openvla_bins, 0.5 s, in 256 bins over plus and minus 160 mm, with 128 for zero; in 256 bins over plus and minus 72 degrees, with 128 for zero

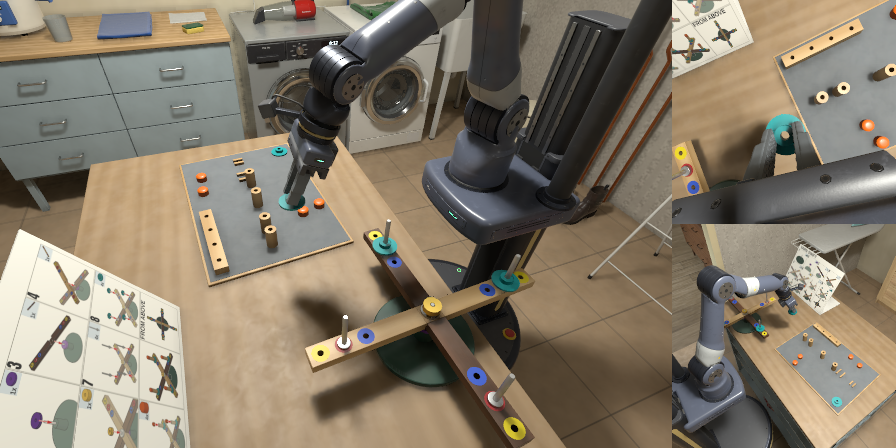R -81 -57 686, -38 75 55, -27 -65 71, 22. Base. Camera 636, 2 -74 -67

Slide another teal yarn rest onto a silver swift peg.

138 125 112 128 128 128 1 128 128 128
